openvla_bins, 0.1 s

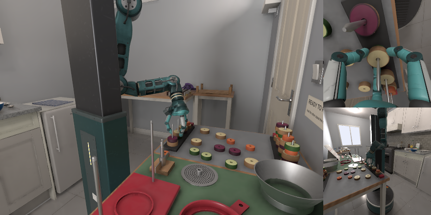R 83 120 845, 2 97 25, -31 -23 92, 43, tips 0 -28 152, 27 15 151, -27 15 152. Base. Camera 1231, -2 -97 -25

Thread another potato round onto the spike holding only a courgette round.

128 126 127 128 128 128 51 128 121 131 137 133 132 119 133 132 128 128 128
